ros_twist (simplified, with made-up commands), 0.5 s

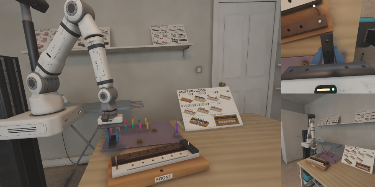R 418 -117 99, 1 1 -100, -100 -6 -1, 31. Base. Camera 550 -695 406, 2 99 -15, 100 -3 -6

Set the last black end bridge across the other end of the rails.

twist: {linear: {x: 0.051, y: -0.188, z: 0.022}, angular: {x: -0.01, y: 0.01, z: 0.26}}
gripper: {position: 0.000}
cmd_vel: {linear: {x: 0.000, y: 0.000}, angular: {z: 0.000}}
